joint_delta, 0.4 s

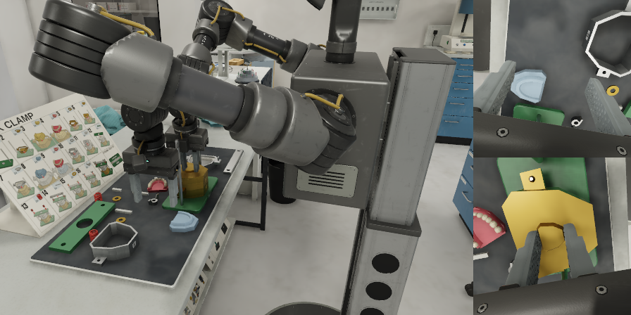R joints 115 -8 -113 103 -67 21 105, 432 -3 926, 1 -14 -99, -100 -6 0, 26. L joints 121 35 -115 132 -69 15 97, 412 237 964, 0 0 -100, 100 6 0, 76. Torso joints 678. Base. Camera 46 827 1386, 26 -87 -43, -96 -28 0

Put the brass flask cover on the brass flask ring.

R498500500499500500502537 L500500500499500500499500 B500500500
